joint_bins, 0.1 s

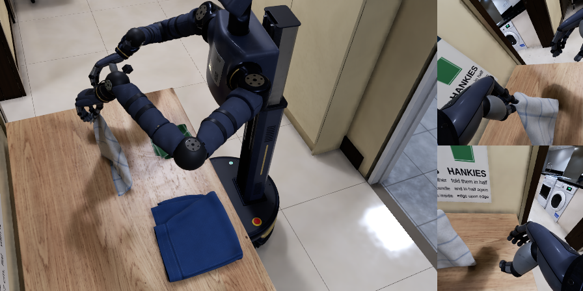R joints 37 45 -35 131 33 -81 84, 515 -141 968, 23 49 -84, 95 -31 8, 48, tips 15 15 124, 21 78 125, 4 78 125, -13 79 121, -27 81 109. L joints 89 40 -77 104 72 -65 29, 574 74 1037, 8 -5 -100, -79 61 -10, 0, tips 13 -39 124, 22 -49 125, 2 -48 125, -12 -47 121, -27 -48 109. Torso joints 654. Base. Camera 552 1165 2046, -25 -62 -74, -95 31 6

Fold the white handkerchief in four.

128 128 128 128 128 128 128 128 128 128 128 128 128 128 128 128 128 128 128 128 128 128 128 132 126 128 129 122 121 143 0 128 128 128 128 128 128 128 128 128 128 128 128 128 128 128 128 128 128 128
